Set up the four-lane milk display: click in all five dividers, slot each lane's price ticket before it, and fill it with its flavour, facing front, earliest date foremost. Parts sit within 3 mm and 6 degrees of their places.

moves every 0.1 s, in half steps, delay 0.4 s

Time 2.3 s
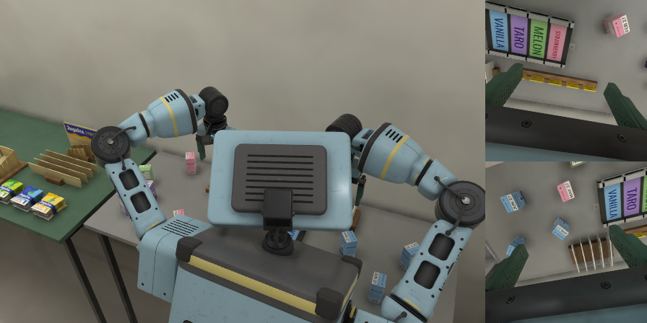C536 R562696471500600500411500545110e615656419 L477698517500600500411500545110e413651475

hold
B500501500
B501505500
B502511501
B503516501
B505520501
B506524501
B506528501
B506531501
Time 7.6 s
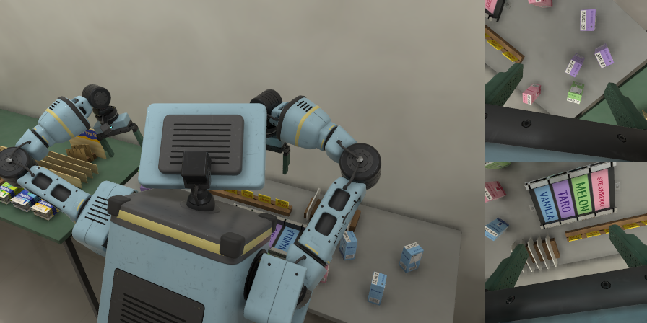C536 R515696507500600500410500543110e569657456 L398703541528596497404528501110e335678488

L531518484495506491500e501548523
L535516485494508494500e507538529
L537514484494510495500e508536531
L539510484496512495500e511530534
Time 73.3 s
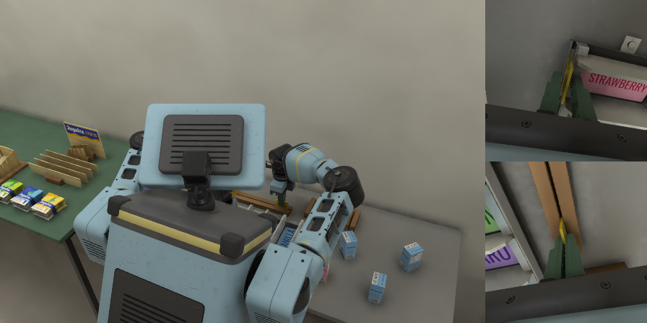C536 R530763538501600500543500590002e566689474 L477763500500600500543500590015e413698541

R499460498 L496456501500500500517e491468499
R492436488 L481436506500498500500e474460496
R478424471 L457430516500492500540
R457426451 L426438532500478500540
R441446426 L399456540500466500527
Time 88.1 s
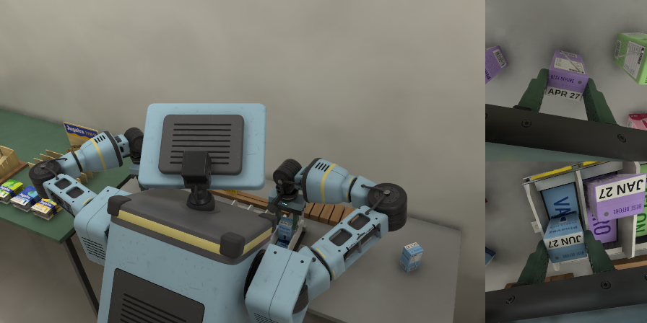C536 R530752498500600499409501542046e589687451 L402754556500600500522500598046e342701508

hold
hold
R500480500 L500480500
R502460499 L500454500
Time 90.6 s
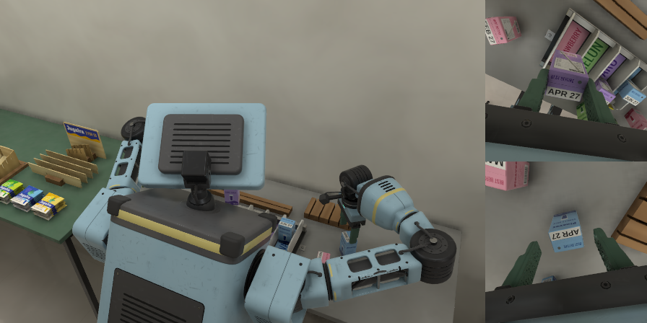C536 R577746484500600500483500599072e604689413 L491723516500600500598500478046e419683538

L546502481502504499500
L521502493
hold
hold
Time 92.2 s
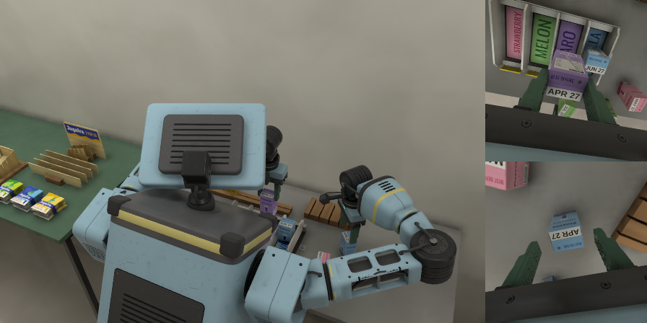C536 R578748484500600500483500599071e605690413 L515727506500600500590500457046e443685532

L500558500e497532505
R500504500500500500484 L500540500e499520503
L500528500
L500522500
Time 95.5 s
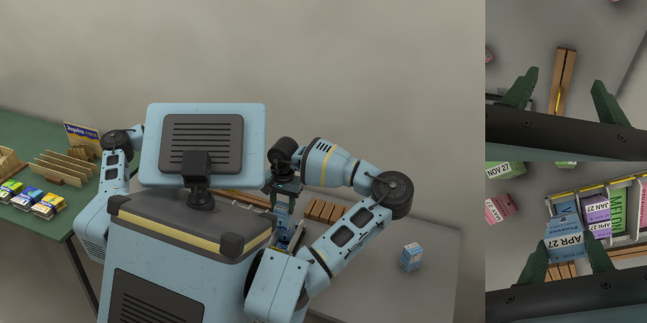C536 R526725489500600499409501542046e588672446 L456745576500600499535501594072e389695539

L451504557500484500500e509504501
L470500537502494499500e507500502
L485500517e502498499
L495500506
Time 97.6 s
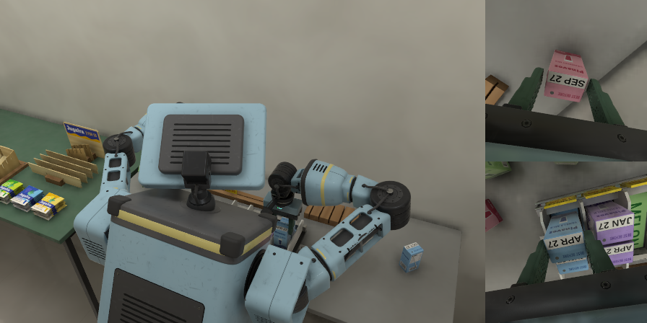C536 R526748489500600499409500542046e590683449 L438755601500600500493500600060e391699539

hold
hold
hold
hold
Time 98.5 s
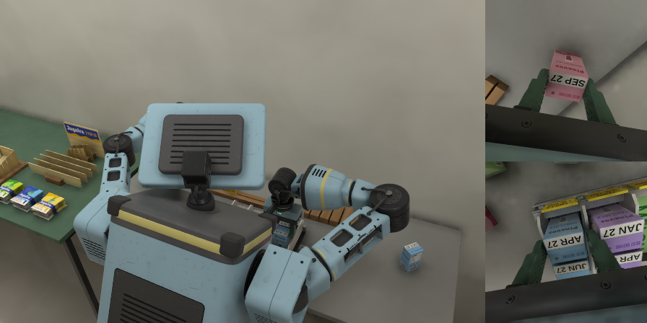C536 R526752489500600499409501542054e590686450 L438755601500600500493500600046e391699539

R544468493500508500500 L555468428500480500500
R572490488500518500514 L565468413500466500500e488482495
R592498486500540500500 L571466404500456500500e499476498
R600500485500562500500 L574464401500450500500e511478501
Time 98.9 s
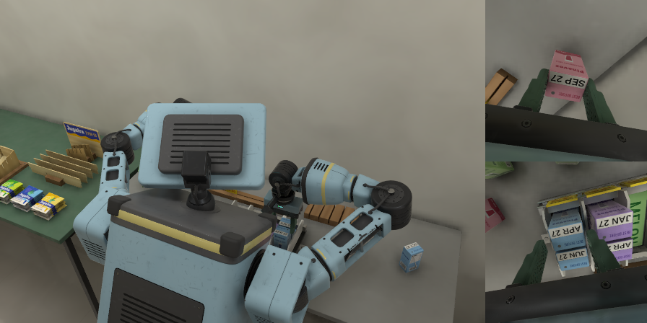C536 R527744489500600499409500542054e590682448 L441748597500600500492500600046e391697539

R600500483499574498500 L574466401500448500500e520480504
R598500484499580498500 L572468402498448501500e530478503
R596498486502582499500 L572464404497448499500e539474504
R596500485500584500500 L574466403497448499500e543474503
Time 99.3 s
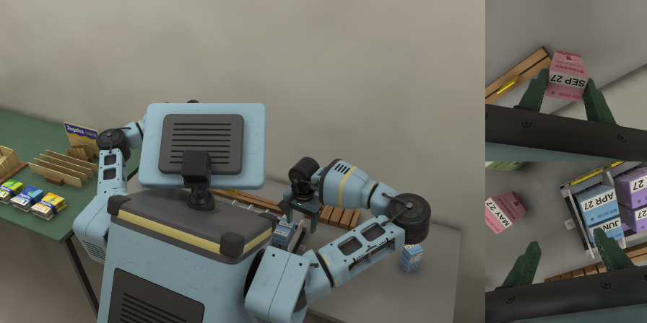C536 R543741486500600500421500562072e597682436 L455741577500600500465500594046e388693538

R595500483499584498500 L574464401499448498500e553470502
R596500485499582498500 L572466404500450500500e561468500
R596498485500582500500 L567468412500460500500e562468497
R596500485500582500500 L559472421498472501500e557472495
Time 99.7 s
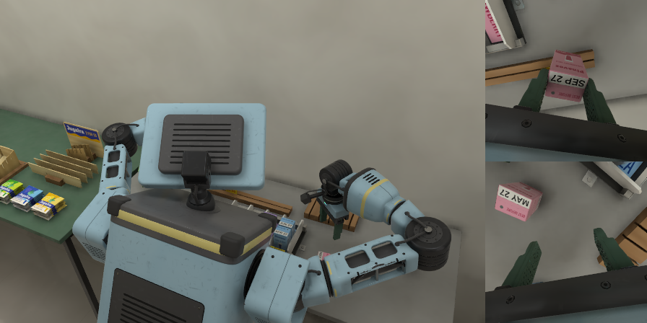C536 R567741482499600500480500598072e604685415 L472733553500600500428500570046e397687539

R596502485499582498500 L544480440497484499500
R596502485499582498500 L528486462
R596502485501580497500 L513492481
R598506484501574497500e500506481 L505498494500500500500
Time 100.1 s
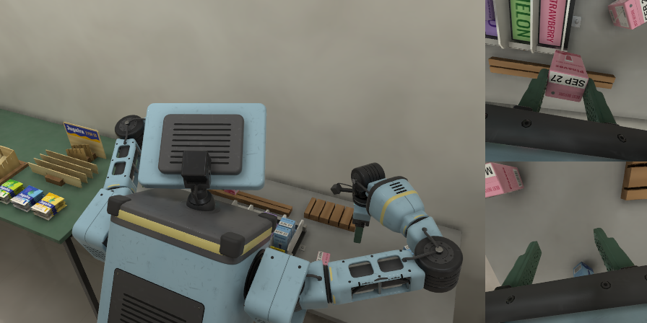C536 R588741478499600500542501591072e605689404 L486726533500600500411500545046e410680538

R596510485500554500500e500500492
R586514488500534500500
R562520491499516498500
R538520494
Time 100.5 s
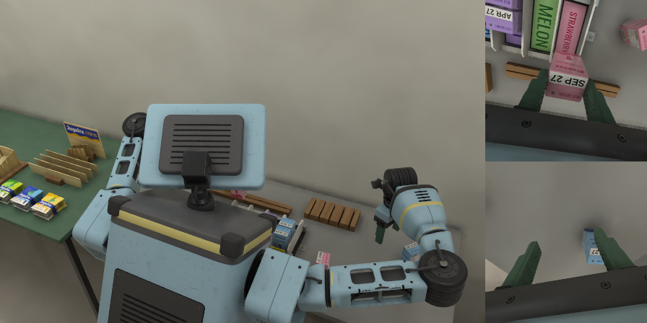C536 R610742474500600500586500551072e605691398 L490725528500600500410500543046e414678538

R516514497
hold
hold
hold
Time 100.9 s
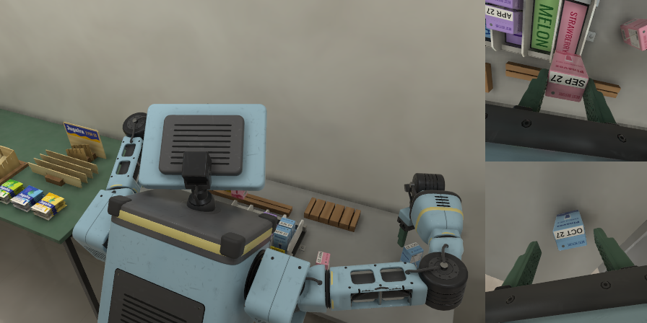C536 R624745472500600499593501536072e605692398 L490725528500600500410500543046e414678538

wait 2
R500510494 L500514500
R501522489500500500493 L500532500
R501530491 L500554500
R501532497500500500490 L500568500
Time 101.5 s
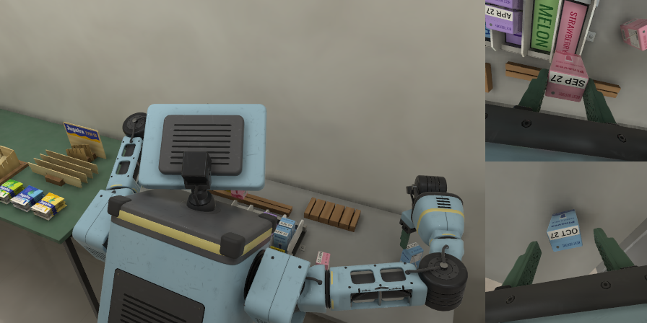C536 R625746472500600499593500536072e605692398 L490725528500600500410500543046e414679538

R500528500 L500576500e498530507
R498520501 L500572500
R500510500 L500556500
R500504500502500499484 L500540500
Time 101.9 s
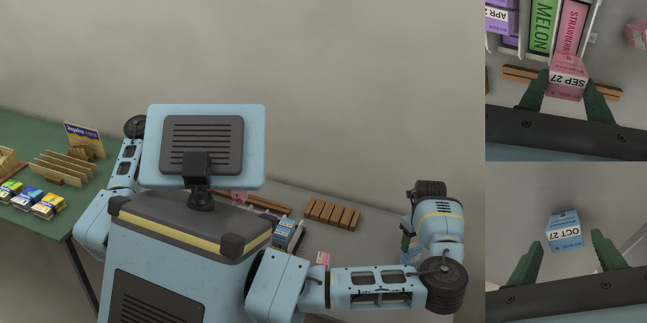C536 R625751470500600499593500536060e605694397 L490734528500600499410500543046e414684539

L500528500
L500522500
L499512498
R500500500498500501497 L499504498500500500508
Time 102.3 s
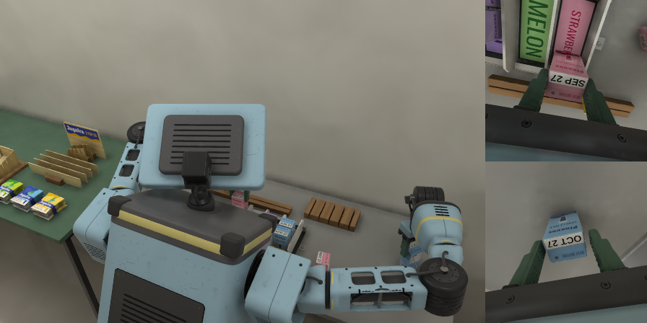C536 R625755470500600499593500536060e605695397 L490747528500600499410500543046e414689540

L500500500
hold
hold
hold
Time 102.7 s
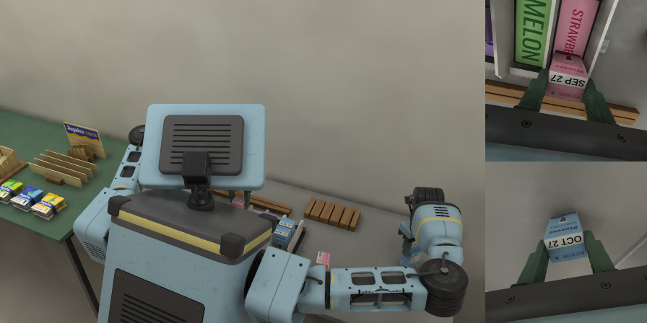C536 R625755470500600500593500536046e605695397 L490752528500600499410501543046e414692541

hold
R500480500 L500482500
R496458501500496500500 L498462501
R482434508500486500500 L492454500
R462420514500474500500 L481456500500502500503
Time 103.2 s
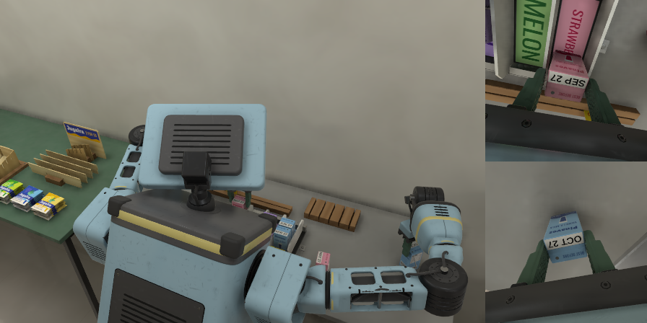C536 R625755470500600500593500536046e605695397 L490752528500600499410501543054e414692541

R440422523500454500500e497468518 L458476499500514500500
R424434530500434500500 L434498498500530500515
R412446534500424500500 L417508497500550500500
R408458535500422500500 L408510495500564500500e408510489
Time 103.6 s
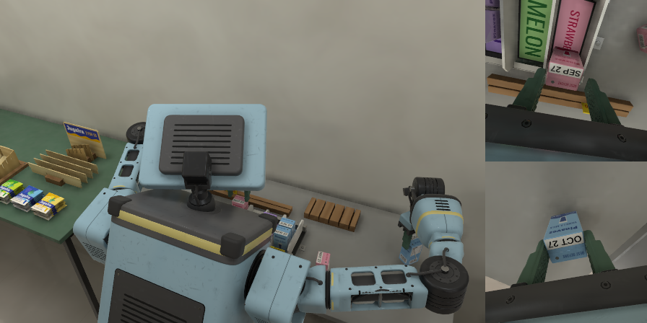C536 R621742472500600500589500546046e605692398 L488743528500600499410501544057e412688540

R409468537500422500500 L404510495500572500500
R407476538500420500500 L404510495500574500500
R405480538498420501500e489472552 L412510494501564502500
R403484539498422501500 L425508496501550502500
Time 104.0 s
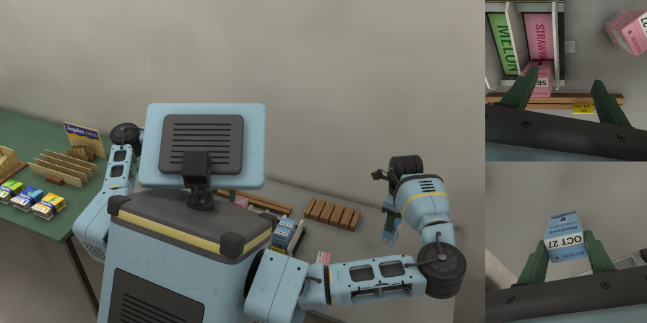C536 R603730479501600500552499586046e605686404 L471743527501600500430501572072e395689539

R405486538500422500500 L442506497499532503500
R405490538501420502500 L460504498498516501500
R404494536501420502500e477482566 L479502498
R403494539500422500500e472480570
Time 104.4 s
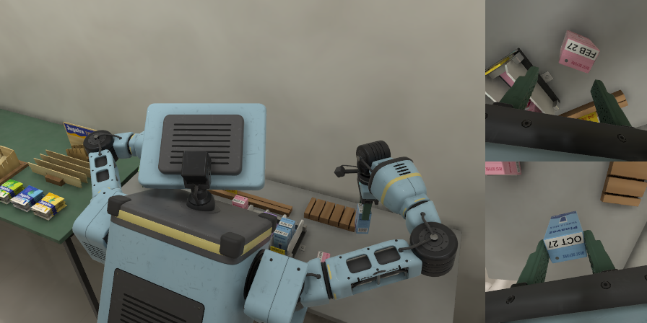C536 R582725488501600500493500600046e602681416 L452745526501600500472500596072e375693534

R401494539500424500500e465482576
R401498539500428500500
R404500536500446500500
R414502533500464500500
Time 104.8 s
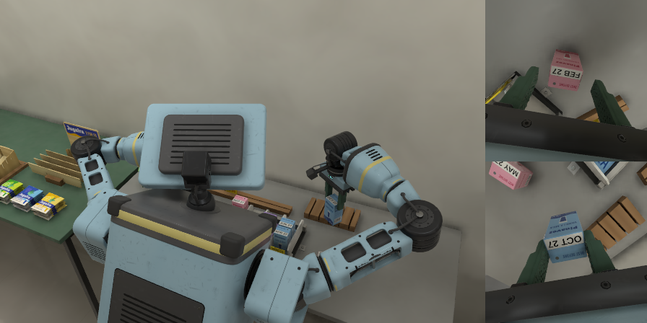C536 R561724497501600501437500578046e598677430 L447746526501600499479501598072e369694531

R434504525500482500500
R459506515500494500500
R482504508
R496500501501500502500
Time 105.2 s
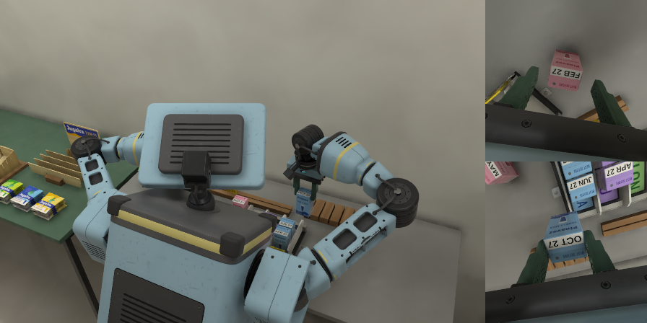C536 R540724505501600500411501545046e589675447 L447746526501600499478501598072e370694531

R500500500
hold
R500502500 L500502500
R500512500e499496498 L507508502500496500500
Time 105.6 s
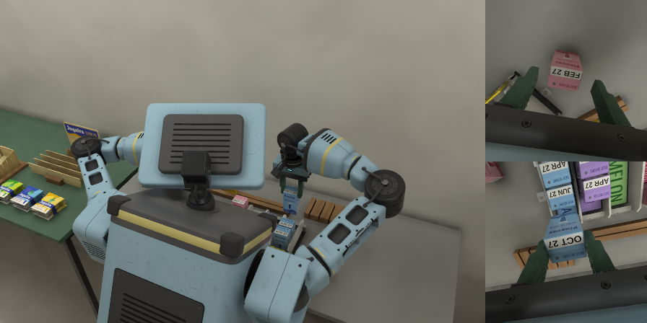C536 R535725508501600500409501542046e586675451 L447746526501600499478501598072e370694531

R502530499 L511518503500494500495
R502552499 L509528503
R500568500 L505532503501498502493
R500574500 L502530499e503506503
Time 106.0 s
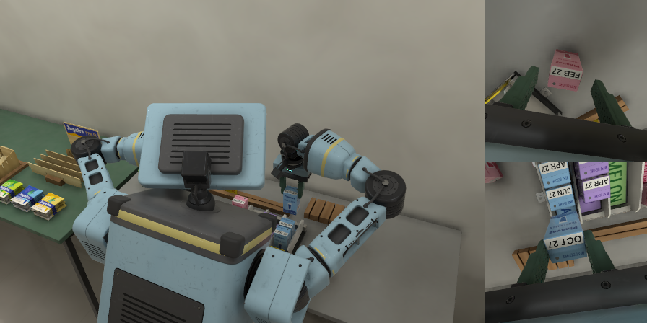C536 R535726508500600500409500542046e586675451 L447747526501600499477501597072e370695531

R500574500 L500522500e498504501
R500558500 L500510500e500502500
R500540500 L500504500502500499484
R500528500
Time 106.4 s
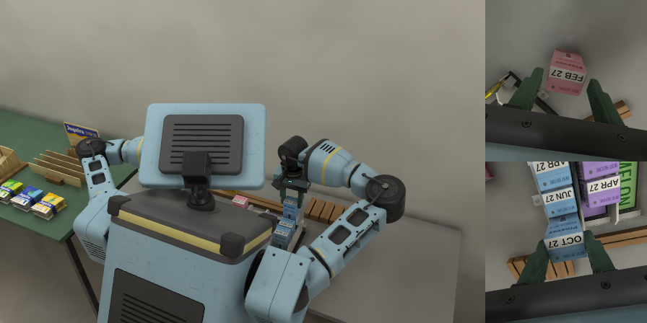C536 R535740508500600500409500542046e587682452 L449753526500600499475501597060e372697533

R499522498
R500510500
R500504500500500500508 L500500500498500501497
hold
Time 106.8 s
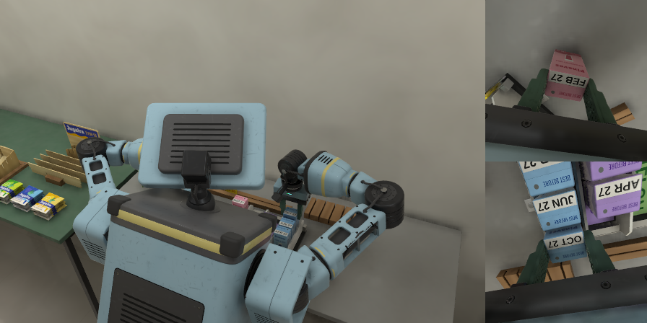C536 R535750507500600500409500542046e588687453 L449755526500600500475500597047e372697533

hold
hold
hold
hold
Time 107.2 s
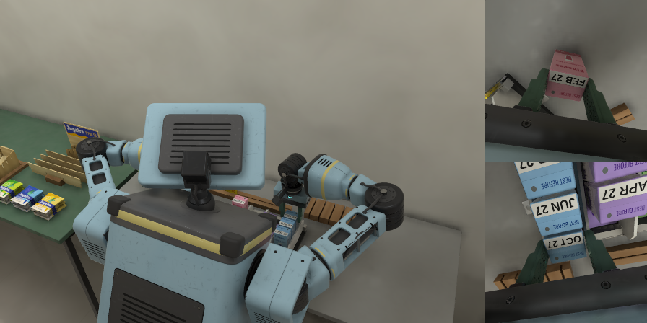C536 R535752507500600500409500542054e588688453 L449754526500600499475501597046e372697533

R500482500 L500480500
R502462499 L502456499500496500500
R507452496 L510432497500480500500
R517454488500500500507 L520414490500464500500
R545468477e525484459 L540406479500448500500e545444511
R572484463500500500516e540494435 L562410470500436500500e566434515
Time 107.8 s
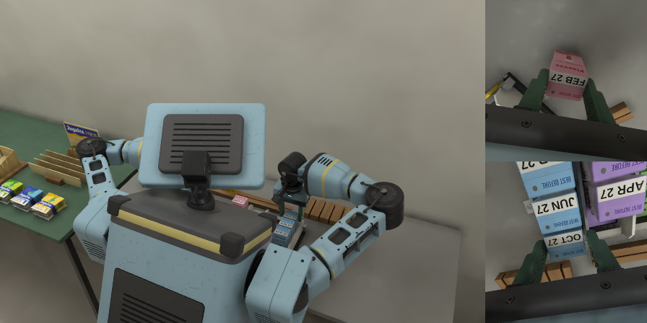C536 R535749507500600500409500542054e588687453 L449752527500600499475500597046e372697533

R592490452e548504418 L582428460500432500500e591436515
R603490447e546510408 L594450454500432500500e603444514
R606492444e541514403 L593472454500440500500e601456508
R604490444e533514406 L582486460500454500500e589466502
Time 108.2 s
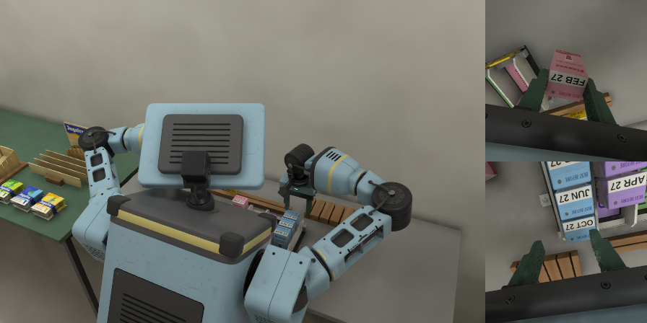C536 R544741502500600500409500542072e593683444 L457731522500600499441501580046e382684535

R597490449497500499500e524514415 L560500471500474500500e567482500
R585490457e515514428 L540504481499490498500e542492499
R563496468e510512446 L518506492499496498500
R540496479 L504502499
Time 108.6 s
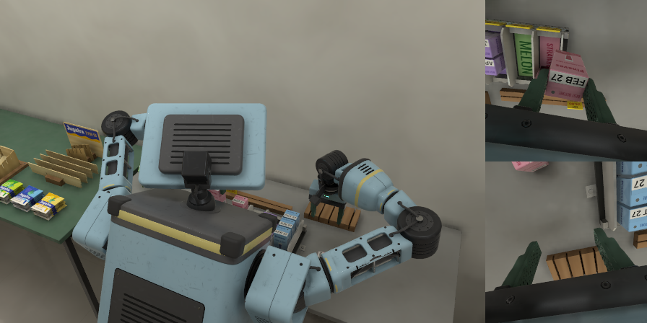C536 R566739490500600501409499542072e602686422 L476724512499600499412500547046e403674536

R520498490
hold
R500500500
hold
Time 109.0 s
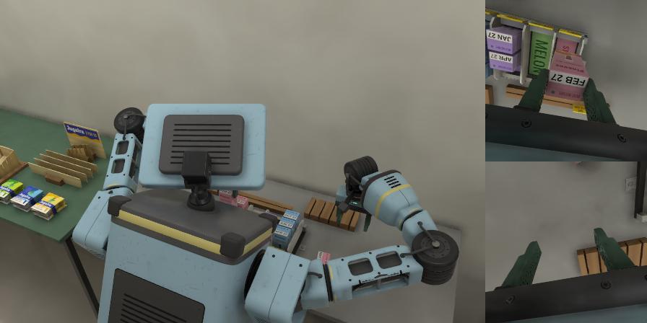C536 R581737482500600500409500542072e605688410 L482724510500600499409500542046e409673536

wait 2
L500514500
L501532497
L499552498
L500568500
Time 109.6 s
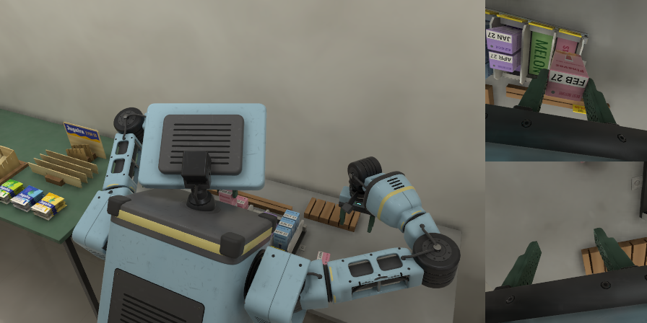C536 R581737482500600500409500542072e605689409 L482725510500600499410500543046e409673536

L500576500
L500572500
L500558500e504522505
L500540500e503514503
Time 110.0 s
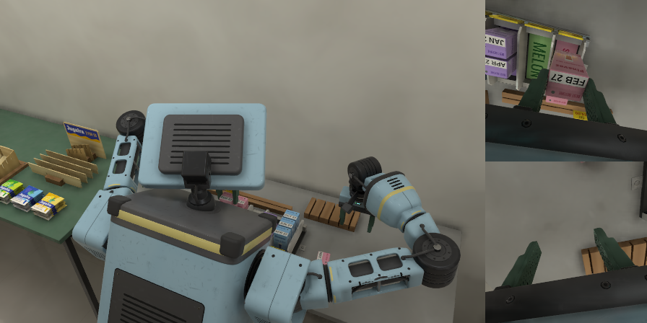C536 R581737482500600500409500542072e605689410 L482736510500600499410500543046e410678538

L500526500
L500520500
L500514500
L500504500500500500508
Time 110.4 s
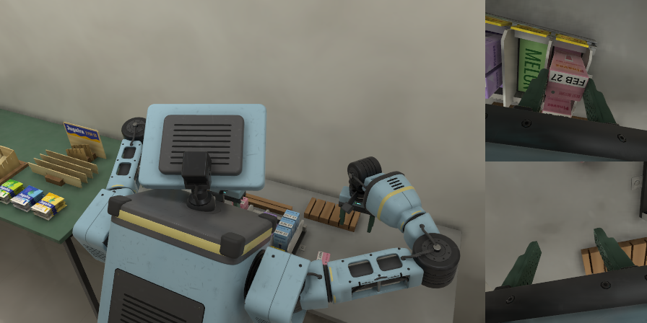C536 R581737482500600500409500542072e605689410 L482749510500600499410500543046e411685539

hold
hold
hold
hold
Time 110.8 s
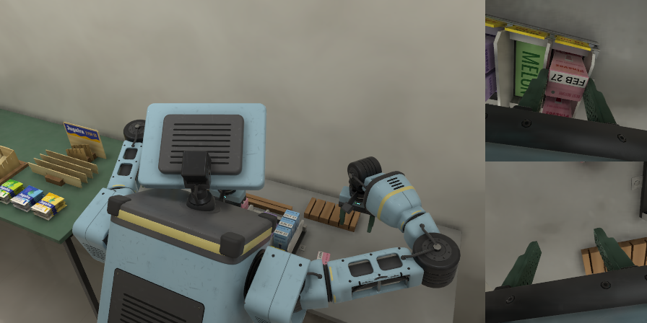C536 R581737482500600500409500542072e605688410 L482752510500600499410500543048e411686540

hold
L500482500
L500462500
L500442500
L500430500
L500438500
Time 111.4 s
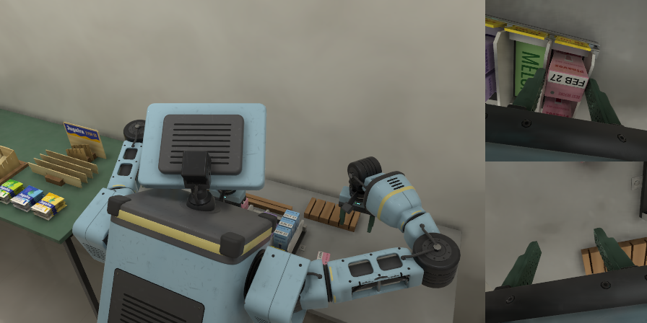C536 R581737482500600500409500542072e605688410 L482751509500600499410500543054e411686540

L500458500
L500480500
L500494500e499488496
Le497494499
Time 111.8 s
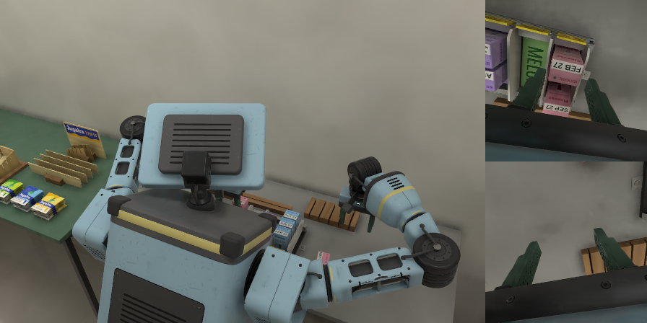C536 R581737482500600500409500542072e605688410 L482738510500600499410501543054e410680538

hold
hold
B499500500
B490500500
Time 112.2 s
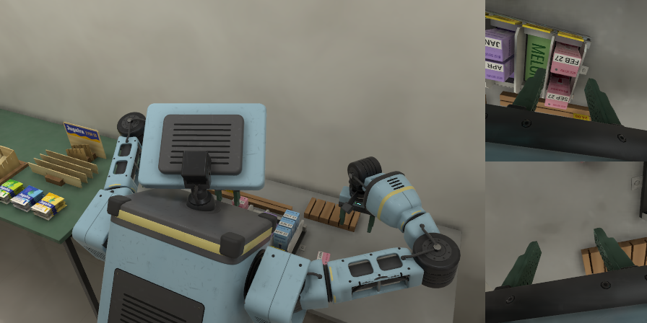C536 R581737482500600500409500542072e605689410 L482734510500600499410500543054e410677538

B475499500
B461498499
B455498499
B458498499
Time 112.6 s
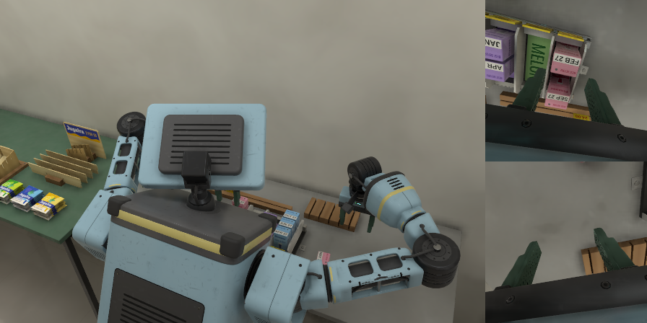C536 R581738481500600499409500542072e604689408 L481735509500600499410500543054e409678536

B470499500
B487499500
hold
hold
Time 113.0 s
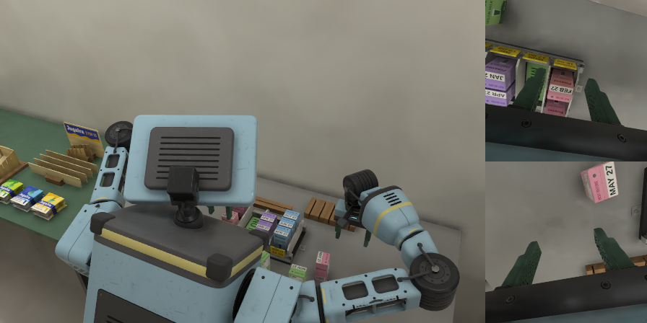C536 R574737463500600500409500542072e597689391 L474734491500600499410500543054e402678520

hold
hold
hold
hold
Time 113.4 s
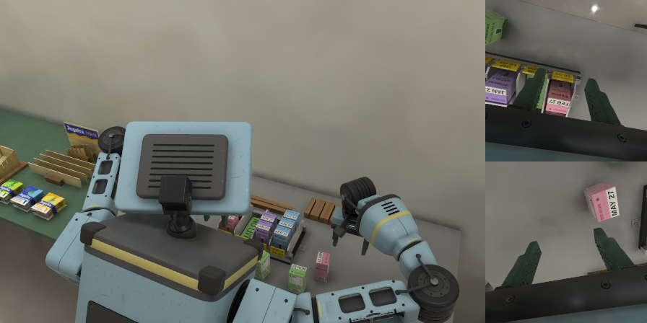C536 R573738461500600500409500542072e596689388 L473735489500600499410500543054e401678517

hold
L514506491500508500500
L529510480500520500506
L540512475500544500500
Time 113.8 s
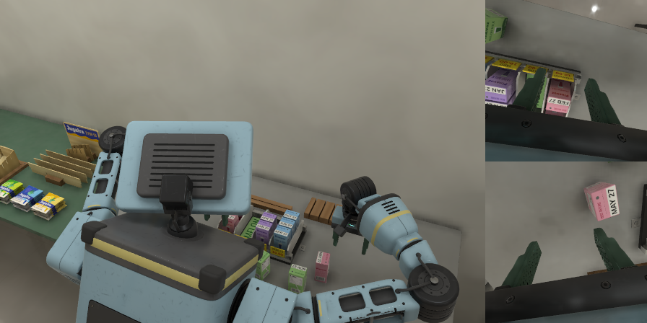C536 R573737461500600500409500542072e596689388 L473734489500600499410500543054e401678517

L544516474500568500512
L543518472500584500500e556516497
L545516471500592500500e555516495
L547516470500594500500e558518492
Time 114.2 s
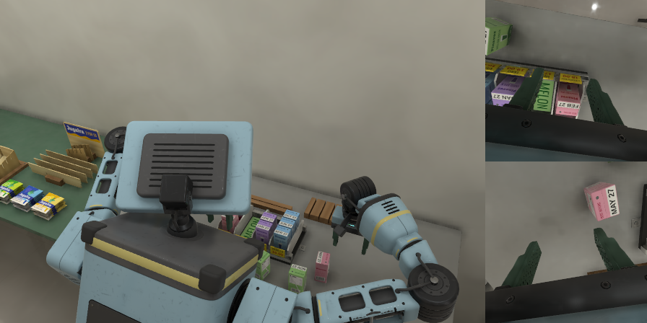C536 R573737460500600500409500542072e596689388 L478736485500600499419500558060e408679517

L549518470500596500500
L549518470499596498500
L547518470499594498500
L545516471500588500500
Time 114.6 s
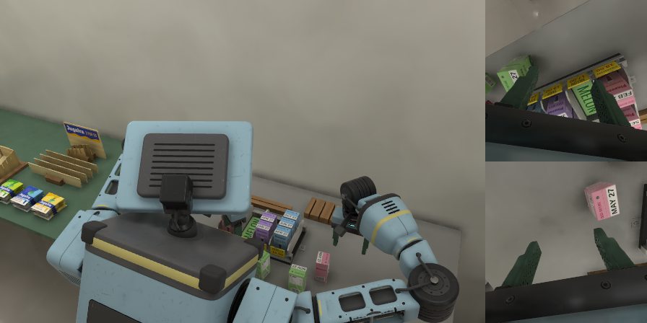C536 R573737460500600500409500542072e596689388 L488740479499600499473501596071e421683516

L543514472500576500500e550510480
L538512475499550498500
L529512480499526498500
L515508489500510500500
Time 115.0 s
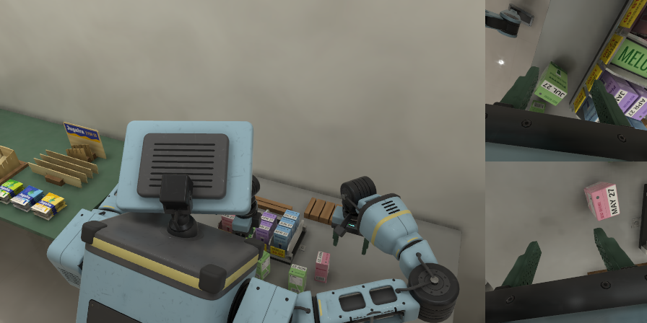C536 R573737461500600500409500542072e596688388 L499744472499600499542501591071e434689513

L506502498
hold
hold
L505508496501500497500
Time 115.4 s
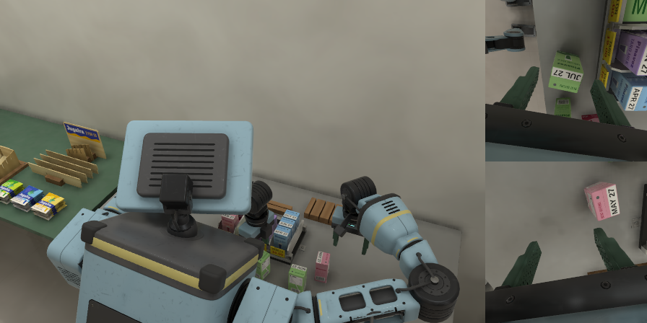C536 R573737460500600500409500542072e596688388 L505746468499600499564501577071e440690509

L510520493501502497494
L508530493
L503532497500500500495
L500528500
L500520500
